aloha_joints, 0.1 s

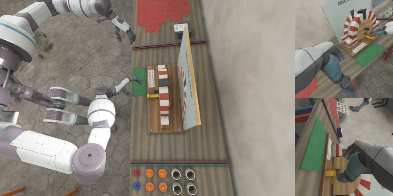R joints 90 21 -127 118 -15 -75 65, 579 83 129, 77 -17 -61, 40 88 27, 74, tips 22 11 153, 30 105 155, 6 105 154. L joints -11 67 16 117 78 -58 3, 502 450 213, -6 -19 -98, -95 30 0, 74, tips 22 -10 153, 30 -105 155, 5 -105 154. Torso joints 563. Base. Camera 745 -274 1024, -10 30 -95, 99 -2 -11
[-0.197, 1.174, 0.282, 2.041, 1.369, -1.012, 0.052, 0.62, 0.022, -0.010, 0.153, 0.030, -0.105, 0.155, 0.005, -0.105, 0.154, 1.569, 0.368, -2.223, 2.066, -0.270, -1.305, 1.137, 0.62, 0.022, 0.011, 0.153, 0.030, 0.105, 0.155, 0.006, 0.105, 0.154, 0.563, 0.000, 0.000, 0.000]

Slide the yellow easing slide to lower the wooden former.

[-0.198, 1.173, 0.286, 2.041, 1.371, -1.012, 0.050, 0.62, 0.022, -0.010, 0.153, 0.030, -0.104, 0.155, 0.005, -0.105, 0.154, 1.451, 0.418, -2.217, 1.944, -0.591, -1.112, 1.070, 0.62, 0.022, 0.010, 0.153, 0.030, 0.105, 0.155, 0.006, 0.105, 0.154, 0.562, 0.000, 0.000, 0.000]
